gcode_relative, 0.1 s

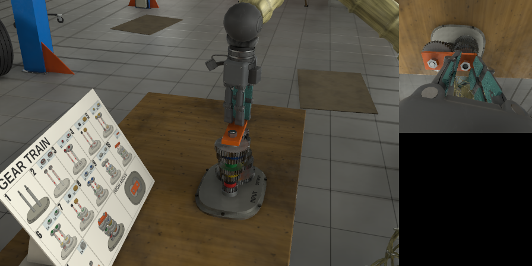R 661 -14 208, 0 1 -100, -39 -92 -1, 29. Base. Camera 656 968 688, 9 -87 -48, -99 -11 1

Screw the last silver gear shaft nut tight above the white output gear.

G4 P0
